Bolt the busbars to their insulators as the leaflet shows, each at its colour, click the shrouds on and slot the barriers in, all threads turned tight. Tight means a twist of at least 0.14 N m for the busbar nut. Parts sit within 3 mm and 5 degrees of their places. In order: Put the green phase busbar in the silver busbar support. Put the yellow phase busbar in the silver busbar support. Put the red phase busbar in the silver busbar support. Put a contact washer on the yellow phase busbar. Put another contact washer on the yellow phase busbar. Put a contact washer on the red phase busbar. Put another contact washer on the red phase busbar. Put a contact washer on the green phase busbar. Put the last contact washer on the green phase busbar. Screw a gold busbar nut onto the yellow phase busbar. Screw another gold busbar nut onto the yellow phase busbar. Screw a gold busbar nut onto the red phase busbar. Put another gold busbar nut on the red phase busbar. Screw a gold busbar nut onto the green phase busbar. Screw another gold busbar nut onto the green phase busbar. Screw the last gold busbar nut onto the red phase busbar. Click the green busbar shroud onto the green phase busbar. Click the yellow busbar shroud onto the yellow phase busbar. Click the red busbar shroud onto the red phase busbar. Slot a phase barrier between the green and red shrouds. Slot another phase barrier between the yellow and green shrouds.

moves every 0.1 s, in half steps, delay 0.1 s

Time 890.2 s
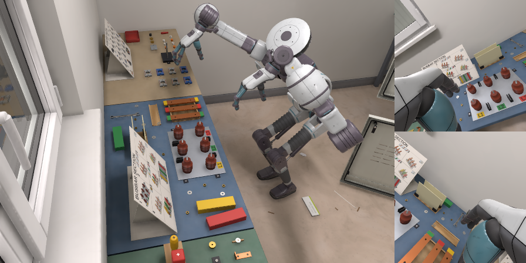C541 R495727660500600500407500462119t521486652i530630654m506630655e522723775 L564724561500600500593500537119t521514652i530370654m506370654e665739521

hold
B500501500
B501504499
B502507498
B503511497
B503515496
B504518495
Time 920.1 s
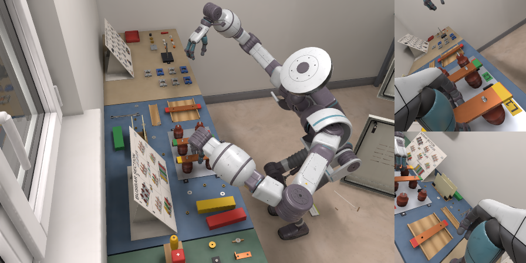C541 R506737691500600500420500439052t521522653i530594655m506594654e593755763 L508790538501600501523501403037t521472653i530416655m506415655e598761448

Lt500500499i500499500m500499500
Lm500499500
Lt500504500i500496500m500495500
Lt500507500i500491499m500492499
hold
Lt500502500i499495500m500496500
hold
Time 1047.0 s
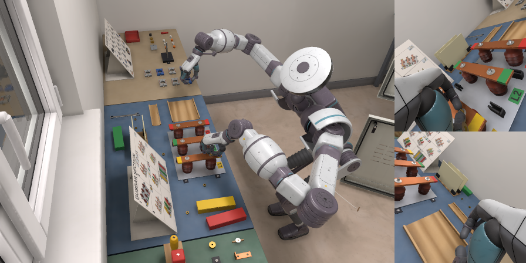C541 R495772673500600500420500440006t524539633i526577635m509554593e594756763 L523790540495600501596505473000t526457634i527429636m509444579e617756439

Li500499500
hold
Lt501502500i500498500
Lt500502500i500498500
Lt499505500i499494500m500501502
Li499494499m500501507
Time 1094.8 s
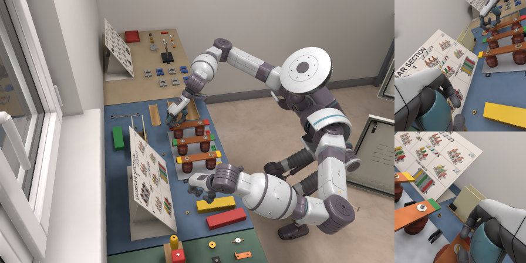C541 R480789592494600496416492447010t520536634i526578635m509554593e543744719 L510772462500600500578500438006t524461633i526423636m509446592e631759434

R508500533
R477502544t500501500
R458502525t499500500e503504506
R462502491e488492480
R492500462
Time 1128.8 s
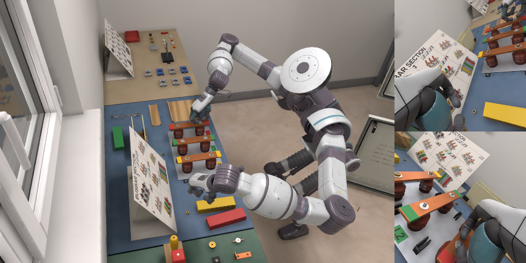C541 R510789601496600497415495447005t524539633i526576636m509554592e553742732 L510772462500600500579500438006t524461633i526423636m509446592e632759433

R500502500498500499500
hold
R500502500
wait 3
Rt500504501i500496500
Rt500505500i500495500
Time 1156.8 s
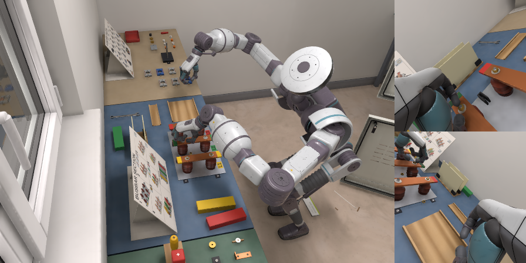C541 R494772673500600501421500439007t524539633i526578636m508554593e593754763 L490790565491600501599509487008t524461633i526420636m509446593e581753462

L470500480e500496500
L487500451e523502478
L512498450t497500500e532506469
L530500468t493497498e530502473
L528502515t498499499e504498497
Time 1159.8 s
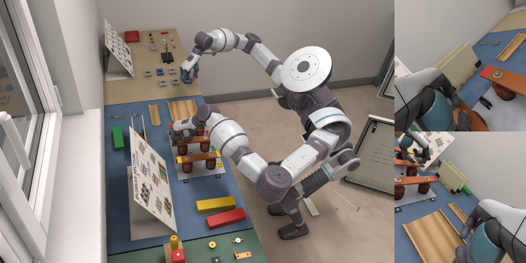C541 R494772674500600500420500439007t524539633i526578636m508554593e594755763 L487790563492600501599508487007t528461634i526422635m509446593e581752462

L504498518t498500499
Lt499500500
L500500504
hold
hold
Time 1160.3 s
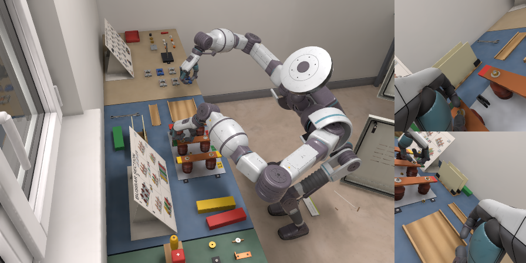C541 R494772673500600500421500439007t524539633i526578636m508554593e593755763 L488790565495600501599506487007t524462633i526422635m509446593e580752464

hold
hold
hold
L498500499
hold
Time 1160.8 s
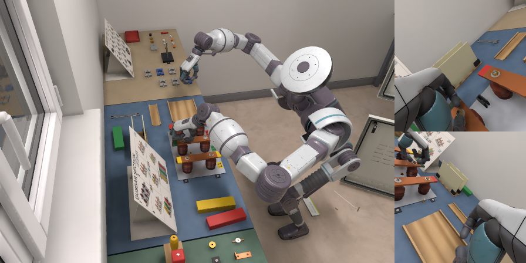C541 R494772673500600501421500439007t524539633i526578636m508554593e593755763 L488790565495600501599506487007t524462633i526422635m509446593e579752464

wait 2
Lt500496500i500503500
Lt501495500i501505500
hold
Lt500497500i500505500
Lt500502500i500505500
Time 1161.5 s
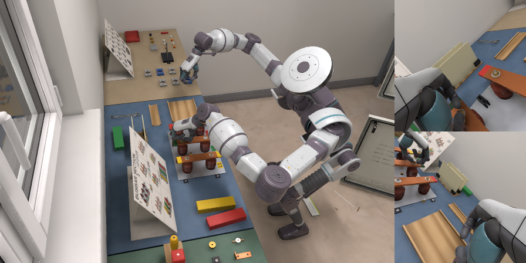C541 R494772673500600501421500439007t524539633i526578636m508554593e593755763 L488790565495600501599506487001t524458633i527427635m509446593e579752464

Li501505500
Lt501496498i501504498
L500502500t502485493i503512492m500500497
Lt503477488i504520487m500501496
Lt503474485i504523484m500500496
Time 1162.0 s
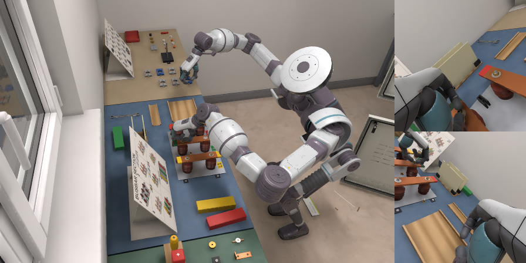C541 R494772673500600501421500439007t524539633i526578636m508554593e593755763 L487790564495600501599505487000t525458633i528430635m509446592e579752464

Lt503473485i504524484m500500496
Li505524483m500500496
Lt504473484m500500496
Lm500500496
hold
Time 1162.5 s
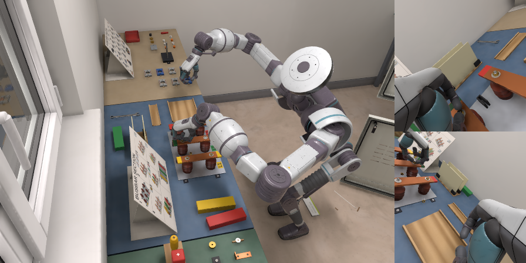C541 R494772673500600501421500439007t524539633i526578636m508554593e593755763 L488790565495600501599506487000t523457634i527430636m509446585e579752464

Li506525482m500500496
L500506500
L498506499500510500500
L498506499500524500500m500498498
L498508499500534500500
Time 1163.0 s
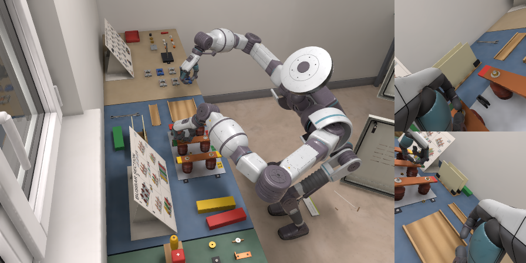C541 R494772673500600501421500439007t524539633i526578636m508554593e593755763 L488790565495600501599506484000t524457634i527430636m509446580e580753463

L498508499500540500500e514510487
L498508499498540499500
L498508499500540500500
L498508499500540500500
L498508499500540500500
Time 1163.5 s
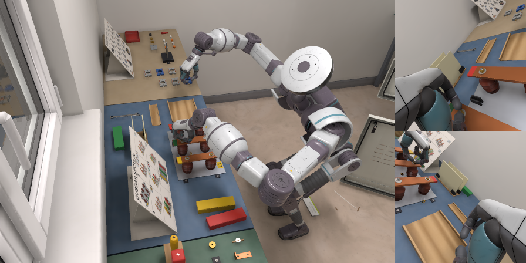C541 R494772673500600501421500439007t524539633i526578636m508554593e593754763 L487790565495600502587506452000t524457634i527430636m509444579e582755461

L498508499500534500500
L498508499501524498500
L498508499501516498500
L500500500500496500500
L500500500499490502500
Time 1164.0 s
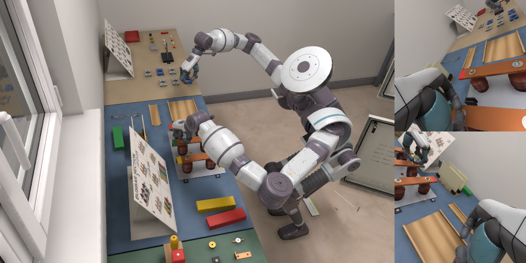C541 R494772673500600501421500439007t524539633i526578636m508554593e593754763 L487790565496600504573506431000t525457634i527429636m509444579e582759461

hold
hold
hold
Lt501483491i503516490
Lt500497499i500503499
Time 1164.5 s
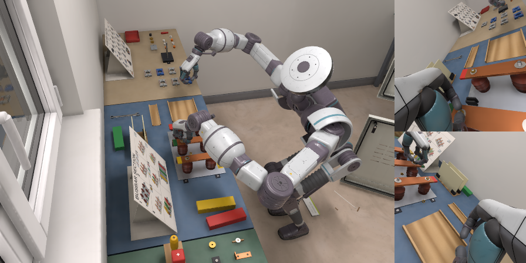C541 R494772673500600501421500439007t524539633i526578636m508554593e593754763 L487790565495600503576506435000t525457634i527430636m509444579e582759460

Lt499501500i498500500
Li496499500
Lt500502500i499498500
hold
Lt500504499i499495499m500501504
Li499495499m500502508
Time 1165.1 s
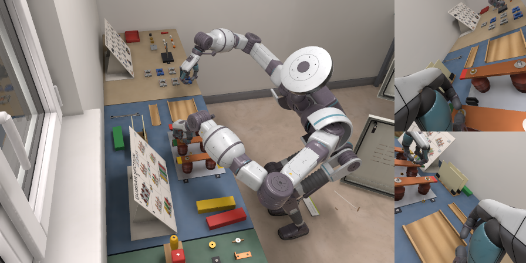C541 R494772673500600501421500439007t524539633i526578636m508554593e593754763 L487790565495600504575506435002t524458634i527428637m509444579e582759460

Lt500501499m500502509
Lm500500508
L500498500t500499500m500500506
L500492500
L500478500m500500502
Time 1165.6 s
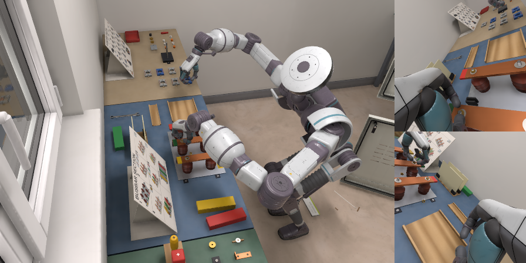C541 R494772673500600501421500439007t524539633i526578636m508554593e593754763 L487790565495600504575506435006t524461633i526423636m509446591e582759460

L500462500
L500452500
L500454500e497474505
L500466500e497476505
L500482500
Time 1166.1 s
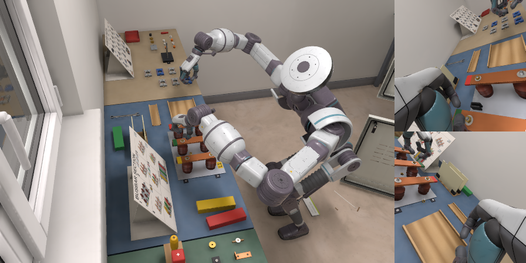C541 R494772673500600501421500439007t524539633i526578636m508554593e593754763 L487780565495600503575506435006t524460633i526423636m509446592e581754461

hold
hold
hold
Lt502499501i500498501m500500501
Lt524488503i498481508m499499515
Lt549468496i497446509m497474550
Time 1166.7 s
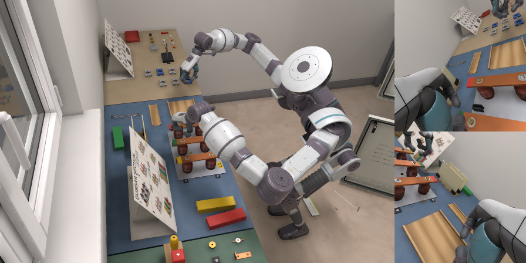C541 R494772673500600501421500439007t524539633i526578636m508554593e593754763 L487778565495600503575506435006t525460633i526422636m509446593e581753462

Lt554448480i506420493m497413557
Lt533438464i512427476m499375517
Lt499441460i510463481m501402484
Lt486463475i507488490
Lt490486489i503498498m500490492
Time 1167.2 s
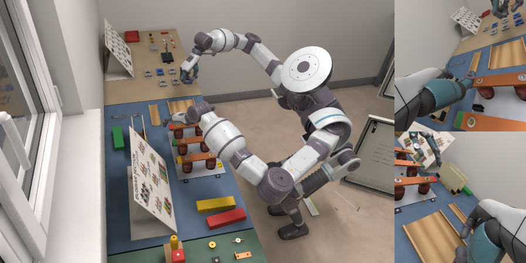C541 R494772673500600501421500439007t524539633i526578636m508554593e593754763 L487778565495600503575506435040t588388602i534329626m506327640e581753462

Lt498506505i496518516m499518512
Lt496524514i489557532m499573522
Lt484540517i491595528m501615488
Lt468550506i496589510m503598446
Lt464546494m503548444
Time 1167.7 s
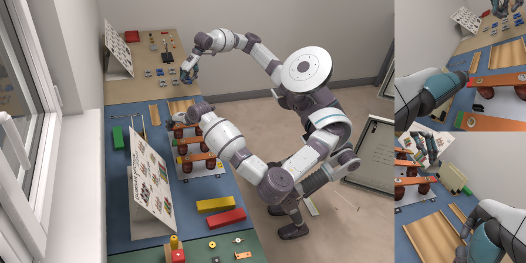C541 R494772673500600501421500439007t524539633i526578636m508554593e593754763 L487778565495600503575506435000t569397607i526386657m506398651e581753462

Lt473532492i500520496
Lt487514495i500504499m500501491
Li499496500
L503502499503498499500t494503497i500502498m500500498
L506504496504494500500i500502498
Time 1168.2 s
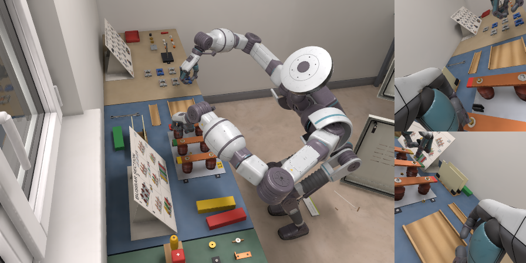C541 R494772673500600501421500439007t524539633i526578636m508554593e593754763 L487778565495600503575506435000t534445604i525437655m508445593e581753462

L514506491508486502500t499500498
L520510488512478502500i499498500
L524512483517474502500
L525514482519472503500t499498498
L526516480519470503500
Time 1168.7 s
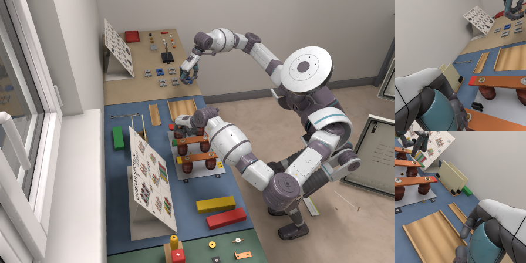C541 R494772673500600500421500439007t524539633i526578636m508554593e593754763 L491780563493599512584512448000t533448603i526442653m508445593e588756456

L527516482519470503500t499498498
L528514485519472503500t499498498e546516467
L526514484518472505500t499497497i500498501e544514471
L527514482519470503500t499497497
L527516482517470502500i500499500
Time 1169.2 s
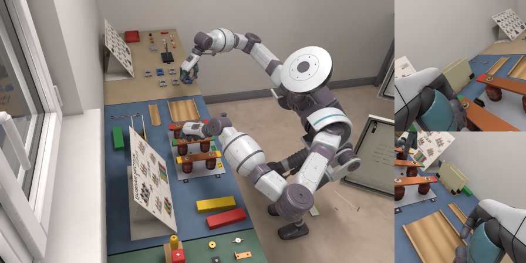C541 R494772673500600500421500439007t524539633i526578636m508554593e593754763 L498783558484595526594522476000t531448602i526441653m508445593e600761447

L527516482517470502500t499498498
L526516484519472503500
L523516485516476504500i500499501
L518512491511482501500
L512506495506488501500
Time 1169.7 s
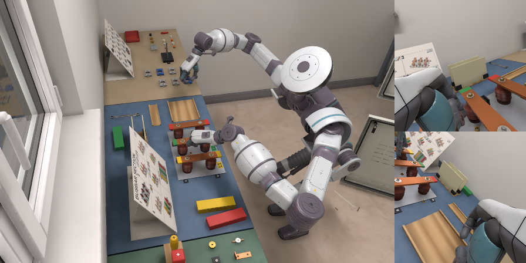C541 R494772673500600500421500439007t524539633i526578636m508554593e593754763 L505787554474589537596526506000t530446600i526441654m508445593e610768442

L505504498503494499500
Li500501500
Li500502500
Li500501500
hold
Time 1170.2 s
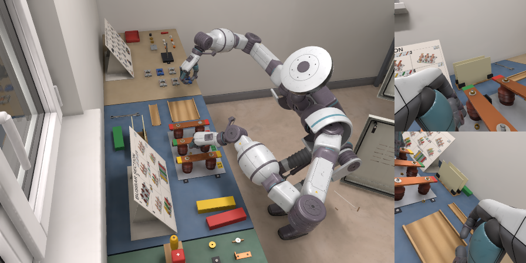C541 R494772673500600501421500439007t524539633i526578636m508554593e593754763 L506788554472588538596526512000t530445600i526440654m508445593e611769441

hold
L495514504e497500501
L490526511
L486536515
L485540517
L485542517
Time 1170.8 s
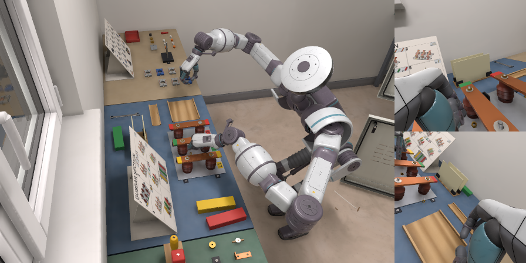C541 R494772673500600501421500439007t524539633i526578636m508554593e593754763 L504794556472588538596525512000t530445600i526440654m508445593e609771442

L485540517
L487534516e484514510
L489526512499498502500
L494518508
L496514507
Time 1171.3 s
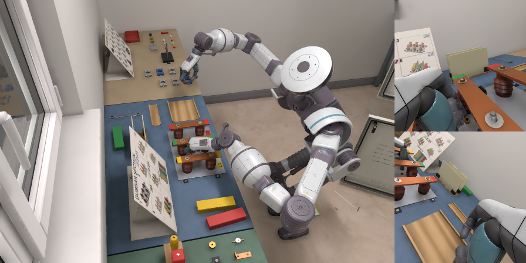C541 R494772673500600501421500439007t524539633i526578636m508554593e593754763 L500803560471588537596526512000t530445600i526440654m508445593e604776445

L497508505
L499504502
L500502500
hold
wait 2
L499504502
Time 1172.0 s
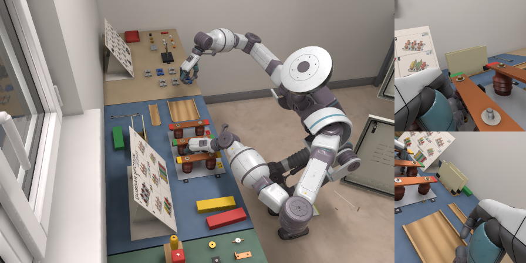C541 R494772673500600501421500439007t524539633i526578636m508554593e593754763 L500805561471588537596526512000t530445600i526440654m508445593e603777446

L498506504
L500508504
L500508504
L499506502
L500506500
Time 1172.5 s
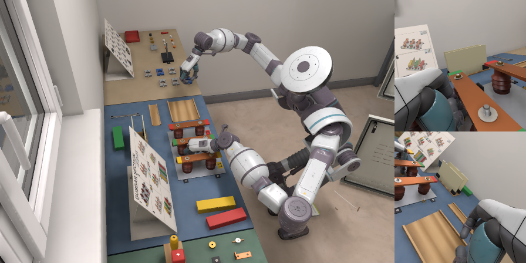C541 R494772673500600501421500439007t524539633i526578636m508554593e593754763 L500806562471588537596526512000t530445600i526440654m508445593e603778446

hold
L500500500
hold
hold
hold
hold
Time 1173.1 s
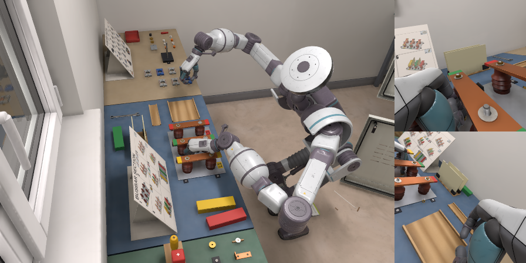C541 R494772673500600501421500439007t524539633i526578636m508554593e593754763 L500806562471588537596526512000t530445600i526440654m508445593e603778446

Li499502499
hold
L501502498
L504502497498500499500
L505504496496500498500
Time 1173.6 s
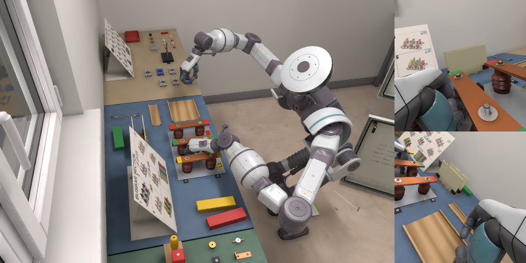C541 R494772673500600501421500439007t524539633i526578636m508554593e593754763 L500807562471588537596526512000t530446600i526441653m508445593e603778446

L502504496496498500500i499500500
L502504496496498500500t500499500
L502506496
L502506496496500498500
L503506495495498497500
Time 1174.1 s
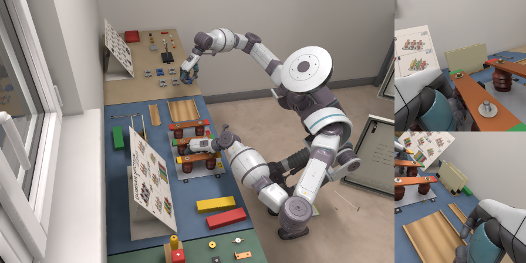C541 R494772673500600501421500439007t524539633i526578636m508554593e593754763 L501806561471589534596527512000t530446600i526440654m508445593e603778446

L507506490492498498500
L512506486488496498500i500502499
L518506478479494496500
L524506472473492495500
L520506474476494494500i500503499
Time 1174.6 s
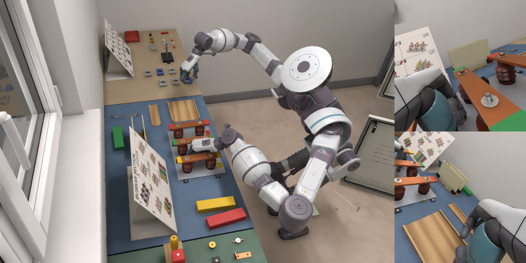C541 R494772673500600501421500439007t524539633i526578636m508554593e593754763 L504806556471593522596527512000t530445600i526441653m508445593e602775446

L515506480482496495500i500502499
L508508488i500502499
L503508495496498498500i500502499
Li499500500
hold
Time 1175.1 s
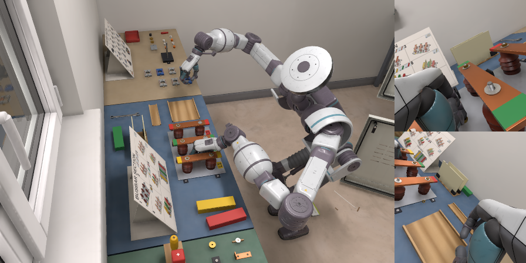C541 R494772673500600501421500439007t524539633i526578636m508554593e593754763 L507806552472595511596527512000t530445600i526444652m508445593e602773446

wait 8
Li499499501
hold
hold
Li499499500
hold
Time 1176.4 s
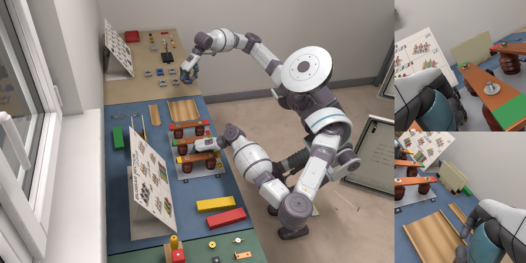C541 R494772673500600501421500439007t524539633i526578636m508554593e593754763 L507806552472595511596527512000t530445600i526442653m508445593e602772446

Li500500499
Li500501500
Li500499500
Li500501500
Li500502499
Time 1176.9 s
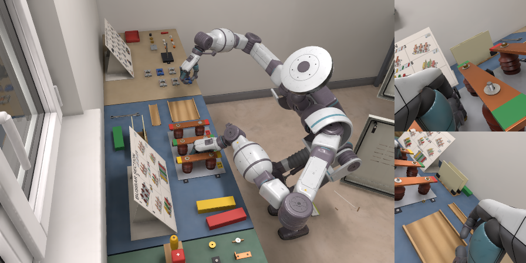C541 R494772673500600501421500439007t524539633i526578636m508554593e593754763 L507806552472595511596527512000t530446600i526441653m508445593e602772446

Li500501499
hold
Li500500499
Li500499500
hold
Li499499500
Li499498500
hold
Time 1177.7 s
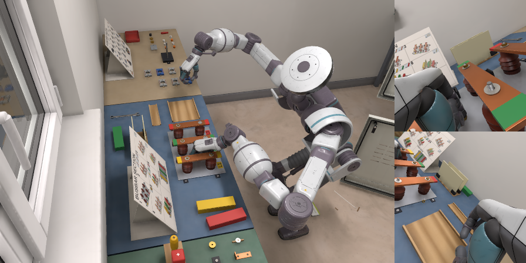C541 R494772673500600501421500439007t524539633i526578636m508554593e593754763 L507806552472595511596527512000t530446600i526441653m508445593e602773446

Li499498500
Li499498500
L500500500500500500500i499497500
L499496502
L500488504
L503472511499500497500
L508454520i500499501
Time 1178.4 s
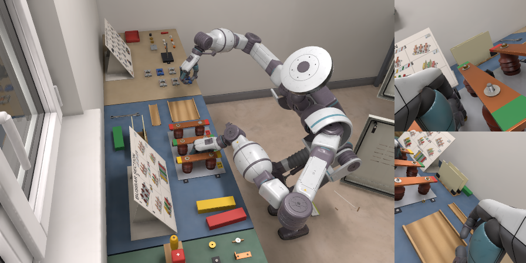C541 R494772673500600501421500439007t524539633i526578636m508554593e593754763 L507805552472595511596527512000t530446600i526440654m508445593e601772447

L508436529500500500500e475464514
L509426531i500501500e471456517
L507434522
L503456508
L500476500i500502500
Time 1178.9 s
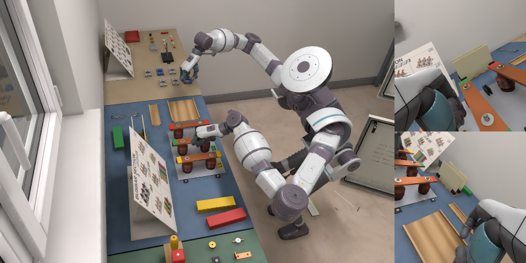C541 R494772673500600501421500439007t524539633i526578636m508554593e593755763 L509789559472596511596526512000t530445600i526440654m508445593e595764450

L501490498i500501500
Li500501500
Li500501500
hold
hold
R502500479500502500500 L500480500
